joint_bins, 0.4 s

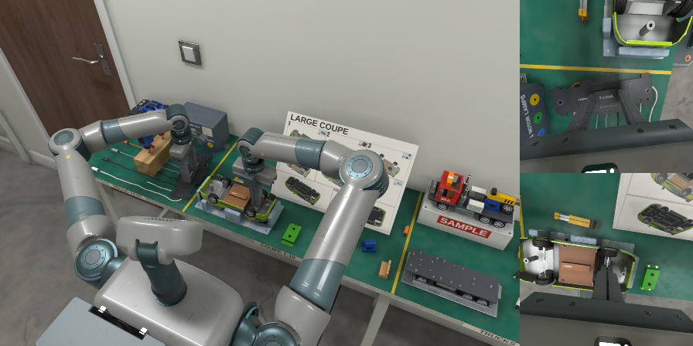R joints 116 10 -104 101 -67 77 -95, 522 45 868, 0 0 -100, 0 -100 0, 1. L joints 103 57 -96 106 98 -92 -30, 577 347 823, 0 0 -100, -98 -19 0, 55. Torso joints 499. Base. Camera -214 -372 1880, 61 33 -72, 44 -90 -4

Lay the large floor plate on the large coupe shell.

128 128 128 128 128 128 129 61 128 128 128 128 128 128 128 100 128 128 128 128
